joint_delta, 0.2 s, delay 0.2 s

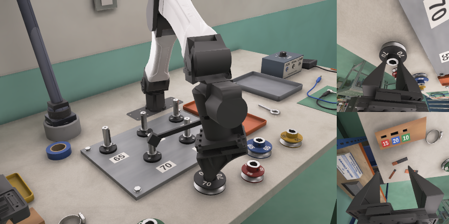R joints 1 24 75 81 90 -1, 398 -295 121, 0 0 -100, -3 100 0, 75. L joints 23 34 79 60 103 63, 452 132 33, 20 17 -97, -64 77 0, 29. Camera 824 -286 454, -69 58 -44, 66 75 -4

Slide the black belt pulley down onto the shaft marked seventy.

L503492474529490422490
